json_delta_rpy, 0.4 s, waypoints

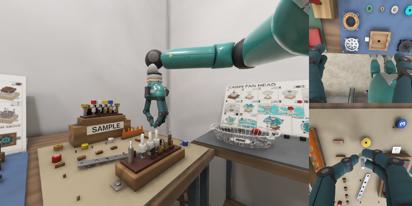R 465 -380 78, 1 -1 -100, -100 -6 -1, 6, tips 0 -11 145, 12 11 146, -12 12 146. L 423 285 271, 0 0 -100, 0 -100 0, 126, tips 0 75 145, 12 -74 147, -12 -74 147. Base. Head -46 1. Camera 160 -65 162, 70 -72 -2, -72 -70 0

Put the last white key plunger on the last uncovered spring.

{"right": {"position": {"x": -73.6, "y": 53.2, "z": 26.0}, "rotation": {"roll": 0.4, "pitch": 0.3, "yaw": -1.9}, "grip": 0.00, "thumb": {"thumb_x": 0.0, "thumb_y": 6.2, "thumb_z": -3.0}, "index": {"index_x": 0.0, "index_y": -4.7, "index_z": -1.8}, "middle": {"middle_x": 0.0, "middle_y": -4.9, "middle_z": -1.6}}, "left": {"position": {"x": 0.1, "y": -0.1, "z": 0.5}, "rotation": {"roll": 0.0, "pitch": -0.1, "yaw": 0.0}}, "base": {"forward": 0.1, "left": -0.2, "turn_left": 0.0}, "head": {"pan": 0.1, "tilt": 0.1}}
